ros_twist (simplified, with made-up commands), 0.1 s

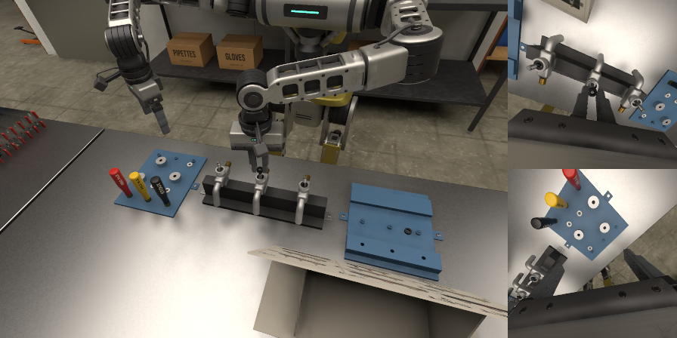R 454 -303 1056, 0 0 -100, -47 -88 0, 110. L 482 14 1008, 0 0 -100, 29 -96 0, 15. Base. Camera 896 223 1498, -60 -33 -73, -40 91 -8

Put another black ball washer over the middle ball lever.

right_twist: {linear: {x: 0.000, y: 0.000, z: 0.000}, angular: {x: 0.00, y: 0.00, z: 0.00}}
right_gripper: {position: 0.110}
left_twist: {linear: {x: 0.000, y: 0.000, z: -0.026}, angular: {x: 0.00, y: 0.00, z: 0.00}}
left_gripper: {position: 0.000}
cmd_vel: {linear: {x: 0.000, y: 0.000}, angular: {z: 0.00}}
